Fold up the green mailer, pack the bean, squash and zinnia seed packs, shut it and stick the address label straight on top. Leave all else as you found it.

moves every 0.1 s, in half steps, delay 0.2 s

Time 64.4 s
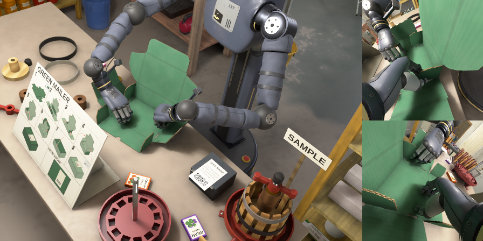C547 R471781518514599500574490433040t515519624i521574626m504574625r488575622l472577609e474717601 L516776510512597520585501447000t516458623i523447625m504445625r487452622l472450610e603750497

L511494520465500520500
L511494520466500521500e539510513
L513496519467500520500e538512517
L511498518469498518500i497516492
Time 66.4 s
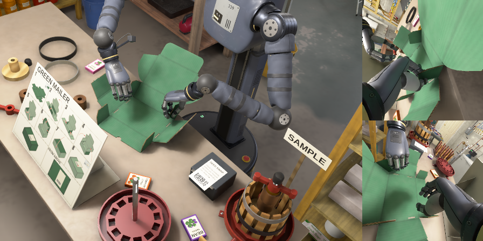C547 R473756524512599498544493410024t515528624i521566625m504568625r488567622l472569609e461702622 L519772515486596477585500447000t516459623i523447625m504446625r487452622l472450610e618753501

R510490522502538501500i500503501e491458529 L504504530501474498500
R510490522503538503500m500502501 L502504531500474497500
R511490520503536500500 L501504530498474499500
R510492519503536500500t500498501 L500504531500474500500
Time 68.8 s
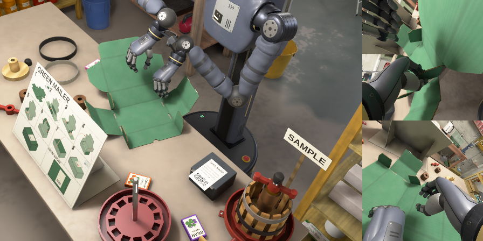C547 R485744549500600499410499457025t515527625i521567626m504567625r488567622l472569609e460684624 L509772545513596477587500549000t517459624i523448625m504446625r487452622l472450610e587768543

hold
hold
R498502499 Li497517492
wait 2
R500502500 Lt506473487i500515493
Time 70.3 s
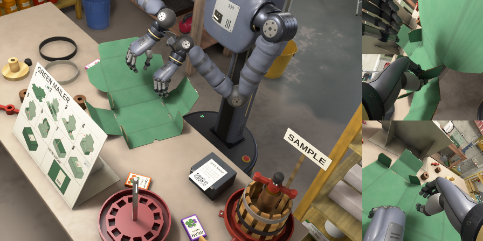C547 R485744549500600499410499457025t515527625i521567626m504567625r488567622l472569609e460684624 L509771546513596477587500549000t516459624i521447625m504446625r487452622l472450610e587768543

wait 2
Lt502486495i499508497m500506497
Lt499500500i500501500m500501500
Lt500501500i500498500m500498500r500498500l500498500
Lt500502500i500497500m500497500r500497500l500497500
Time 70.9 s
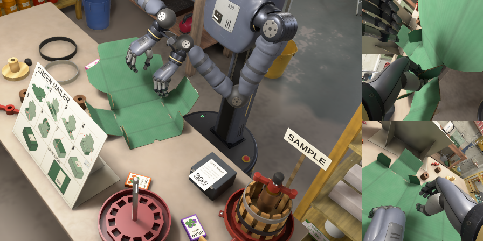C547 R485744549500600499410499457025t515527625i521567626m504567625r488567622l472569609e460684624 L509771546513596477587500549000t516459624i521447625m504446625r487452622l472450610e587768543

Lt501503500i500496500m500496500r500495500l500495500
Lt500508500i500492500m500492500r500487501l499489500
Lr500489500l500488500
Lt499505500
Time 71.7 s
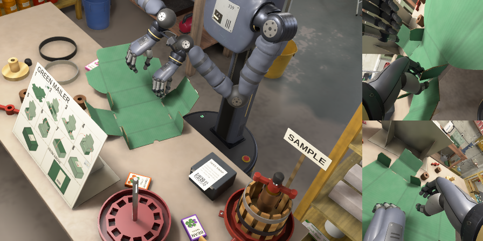C547 R485744549500600499410499457025t515527625i521567626m504567625r488567622l472569609e460684624 L509772546513596477587500549017t516469624i521437625m504437625r487438622l472435609e587768543

R485494514481486513500 L501430490502506501500t500503500i500497500m500497500r500497500l500497500e465490501
R484494515477484515500 L506458481505518504500e496496483
R487494515477484515500 L510488469505528504500t500501500e526502454
R494496510477484515500 L513504461506532505500e546504447
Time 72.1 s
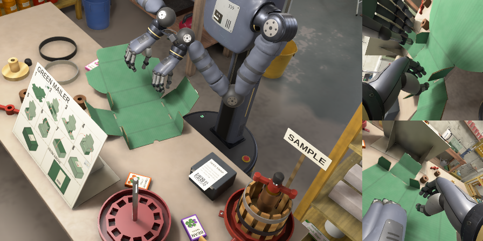C547 R483744550495599491413491452025t515527625i521567626m504567625r488567622l472569609e459684630 L509762544512597477588500548023t515472624i522434625m504434625r487434622l472432609e581766542

R501498508477484515500 L511510459508534507500e554502443
R504502511478484513500 L510510461508534507500e556492429
R511504512478484513500 L508506462506532505500e553486426
R525510511477486515500 L508502462506532505500
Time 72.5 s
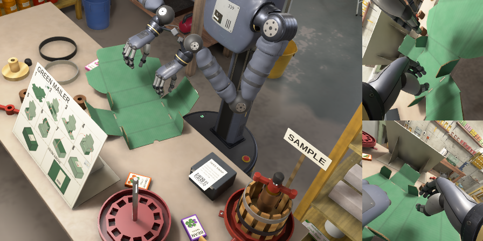C547 R481743552486595473421473445025t515527625i521567626m504567625r488567622l472569609e458687641 L511761537504598479596502526024t515473624i522434625m504433625r487433622l473431609e589766531

R547516506481488513500 L507500461508534507500
R567524502488492508500 L505498460508534507500
R575530496497500503500e505546420 L504494459506534505500
R574532490508506497500 L503490460507534504500
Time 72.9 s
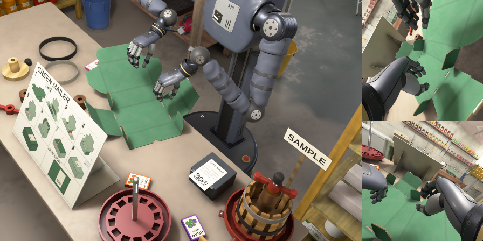C547 R486744553480588457431456442025t515527625i521567626m504567625r488567622l472569609e458694645 L512762529495599484600505501024t515473624i522434625m504433625r487433622l473431609e600763518

R564530487516512493500 L500488460506534502500
R550528488522516490500 L497484461506534502500
R537522487522516487500 L491478461506534502500
R526518488522516487500 L487474463504534501500
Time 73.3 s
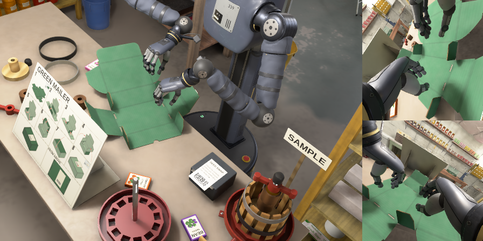C547 R502751552480590461428460443025t515527625i521567626m504567625r488567622l472569609e461705626 L513760521489599490597508476024t515473624i522434625m504433625r487433622l473431609e606758508

R515516489523516488500 L480472465503534500500
R509514489523516488500e514510465 L473468467504534498500
R503512490522516487500e513500469 L464464469503534497500
R498512490522518487500e508482470 L451460474500534494500
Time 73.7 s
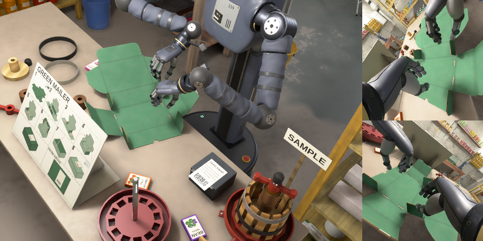C547 R508756550485597479419476447025t515527625i521567626m504567625r488567622l472569609e466711613 L510755513487599496587510452024t515473624i522434625m504433625r487433622l473431609e602751499

R495510490522518487500e506474471 L433462482498532490500
R495510490522516487500e504470474 L416466491495526488500
R495508493518512489500e503476481 L428476498493518489500
L465490501
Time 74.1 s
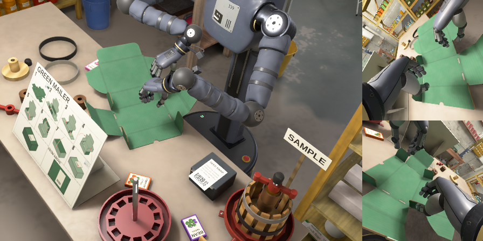C547 R509758548493600497411493456025t515527625i521567626m504567625r488567622l472569609e468708607 L499747507491600499573506431024t515473624i522434625m504433625r487433622l473431609e585741493

L494498500
hold
hold
hold
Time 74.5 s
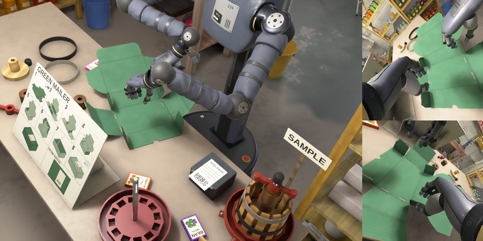C547 R508759548498600505408501460025t515527625i521567626m504567625r488567622l472569609e469705604 L490744507496600497567500426024t515473624i522434625m504433625r487433622l473431609e573734493

hold
R499500502 L497502500
hold
L499500502
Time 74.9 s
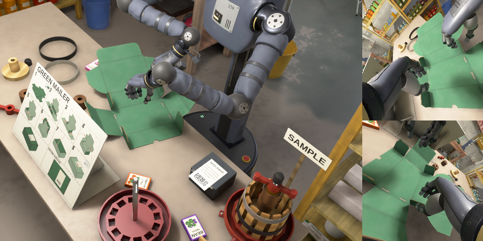C547 R508759548498600505408500460025t515527625i521567626m504567625r488567622l472569609e469705604 L490744507496600497567500426024t515473624i522434625m504433625r487433622l473431609e574735493

hold
hold
R496510507488502495500t500501500i500499500m500499500r500499500l501499500e487492521
R493522515477502490500t500503500i500497500m500497500r500497500l501497500e479492543
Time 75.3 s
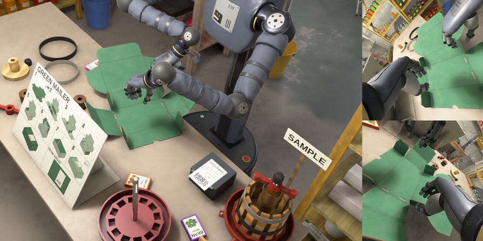C547 R508759548498600505408500460025t515527625i521567626m504567625r488567622l472569609e468705604 L490745507496600497567500426024t515473624i522434625m504433625r487433622l473431609e573735494

R494530516477500490500t500507498i500496499m500498499e481506547
R497536513481500492500t500502500i500498500m500498500l500498500e489522541
R498542506t500507498i500496499m500498499e496528526
R499544502t501511497i500494498m500497499e502524510
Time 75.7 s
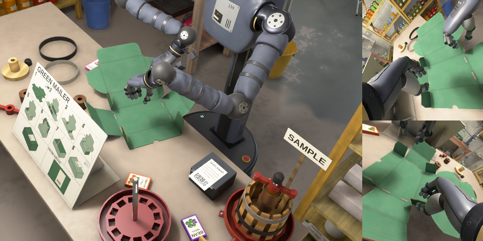C547 R507764550504599491408500461018t515531624i521564625m504565625r488565622l473567609e465705611 L490744507496600497567500426024t515473624i522434625m504433625r487433622l473431609e573734494

R500528500t500498500i500501500m500500501e502512501
R500510500i500503501m500501501
hold
Rt500501501i500498500m500496500r500496500l500496500
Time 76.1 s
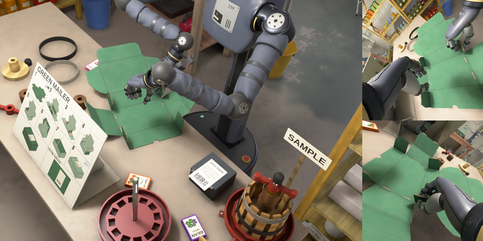C547 R507772550505599488408500461012t516535623i521561624m504563625r488564622l473566609e465710615 L490745507496600497567500426024t515473624i522434625m504433625r487433622l473431609e573735494

Ri500495500m500495500r500495500l500495500
Rm500495500r500495500l500495500
Rt500504500i500496500m500494500r500495500l500495500
Rt500504500i500495500m500495500r500495500l500495500
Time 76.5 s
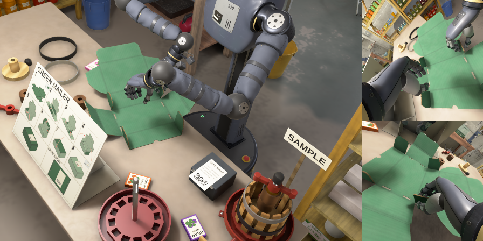C547 R507772550505599488408500461012t515533624i521560625m504560625r488561622l472562609e465710614 L490744507496600497567500426024t515473624i522434625m504433625r487433622l473431609e573735494

Ri500495500m500494500r500495500l500495500
Rt500504500i500495500m500495500r500494500l500495500
Rt499504500i500495500l500496500
Rt501510496i500495498m500497498r500498499l500495500
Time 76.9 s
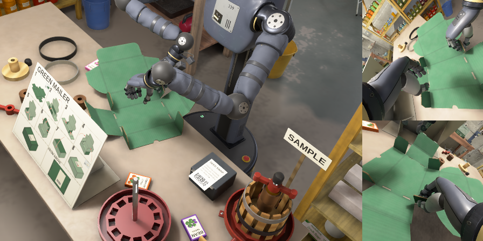C547 R507772550505599488408500461003t516537624i521555625m504554626r488555622l472556609e465710614 L490744507496600497567500426024t515473624i522434625m504433625r487433622l473431609e573735494

Rt502521491i499491495m501495496r500496498
Rt504530485i499486492m501493495r500496498
Rt503527487
Ri498484492m500492496l501499500
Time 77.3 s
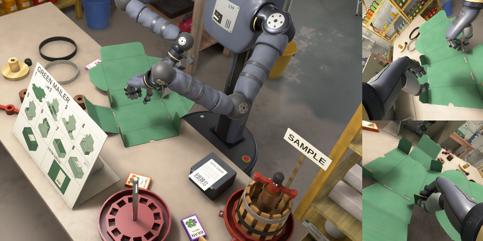C547 R507772550505599488408500461000t516540623i521553625m504552625r487552621l472551609e465710614 L490745507496600497567500426024t515473624i522434625m504433625r487433622l473431609e573735494

hold
Rt501527487i494485493r501497499
R500498500498500499500i492485493m501493497
Rl501498499
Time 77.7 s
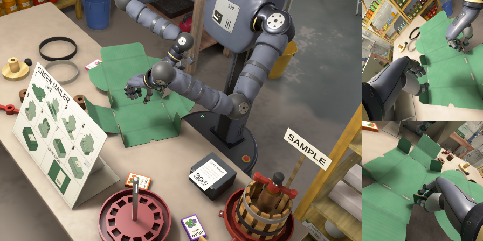C547 R507772550505599488408500461000t517539624i528551624m504551624r487551621l473551609e465710614 L490744507496600497567500426024t515473624i522434625m504433625r487433622l473431609e573735494

R502500501
hold
R501500498506500502500
R502500491513500506500
